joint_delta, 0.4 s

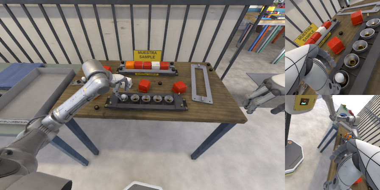R joints 74 105 -58 130 141 -66 -52, 418 -321 1112, 0 0 -100, 0 100 0, 59, tips 12 13 134, 26 88 135, 7 88 135, -11 44 71. L joints 27 42 -22 129 42 -89 32, 579 215 932, -1 -5 -100, -92 38 -1, 47, tips 13 -19 133, 26 -82 135, 7 -81 135, -11 -45 67. Torso joints 710. Base. Head 11 46. Camera 133 14 1409, 68 13 -72, 18 -98 0

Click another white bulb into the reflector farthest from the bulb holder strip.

R500501500500500500499499t500499500i500500500m500500500r499500500 L546549548364610557361499t500500500i500499500m500499500r500502504 B500500500
